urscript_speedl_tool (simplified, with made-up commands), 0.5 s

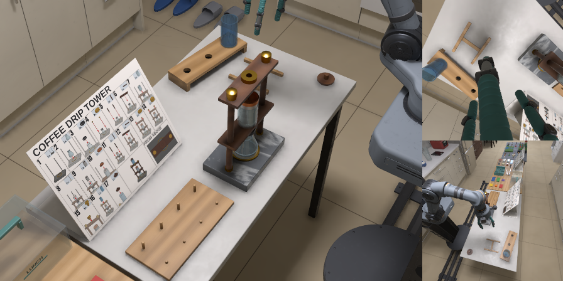R 143 1059 1414, -8 99 8, 72 11 -69, 88. Base. Camera 1369, 0 74 67, 100 0 0

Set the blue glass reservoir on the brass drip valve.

speedl(in_tool([0.096, -0.168, 0.130, 0.20, 0.01, 0.03]), a=5)
rq_move(81)
set_base([0.000, 0.000, 0.000])
